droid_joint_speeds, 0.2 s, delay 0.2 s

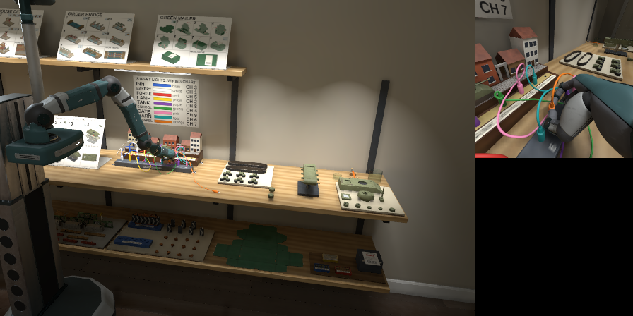R joints -52 66 92 -31 52, 439 551 53, -13 60 -79, 97 23 2, 0, tips 17 35 106, 22 56 109, 6 45 63. Torso joints 787. Base. Camera 1104 -1371 822, -13 93 -35, 99 15 4

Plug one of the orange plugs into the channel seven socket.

[0.06, -0.02, 0.05, -0.03, 0.00, 1.00, 0.000, 0.000, 0.000, 0.000, 0.000, 0.000, 0.000, 0.000, 0.000, 0.000, 0.000, 0.000, 0.00]
